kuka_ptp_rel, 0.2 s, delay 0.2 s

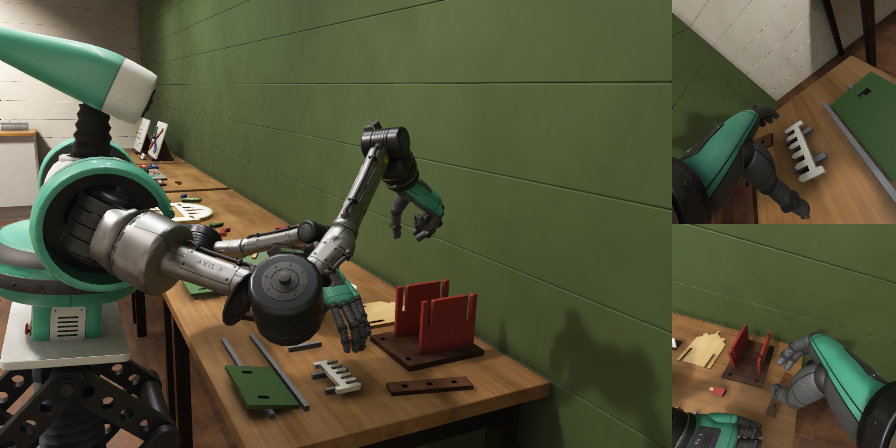R joints 71 47 -37 99 65 -86 52, 577 -190 317, 0 41 -91, 99 -12 -5, 29, tips 15 25 124, 24 68 125, 7 69 125, -10 41 66, -21 39 60. L joints 55 12 -55 88 66 -73 -32, 459 -110 88, 1 -4 -100, -4 100 -4, 96, tips 15 27 114, 21 -121 114, 4 -122 116, -12 -122 112, -28 -117 92. Torso joints 259. Base. Camera -6 -1086 576, 42 88 -23, 90 -43 2

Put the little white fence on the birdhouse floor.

R: PTP_REL {A1 0.16, A2 -0.29, A3 -0.01, A4 0.01, A5 0.34, A6 -0.22, A7 -0.43}
R: GRIP(28.1)
L: PTP_REL {A1 -0.15, A2 -0.65, A3 -0.43, A4 -0.89, A5 -0.33, A6 0.34, A7 -0.09}
